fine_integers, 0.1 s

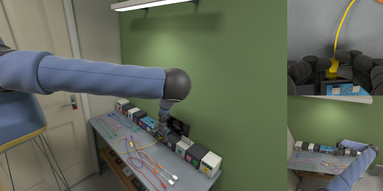R 777 -404 49, 11 17 -98, 12 98 18, 5, tips 0 -17 160, 15 7 164, -15 14 162. Base. Camera 37 -882 814, 69 60 -41, 66 -75 1
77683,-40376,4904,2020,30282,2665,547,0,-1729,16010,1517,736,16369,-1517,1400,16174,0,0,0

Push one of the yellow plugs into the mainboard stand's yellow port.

78150,-40407,4952,2077,30003,2606,0,0,625,14417,1517,-1410,14812,-1517,-636,14943,5,4,-1
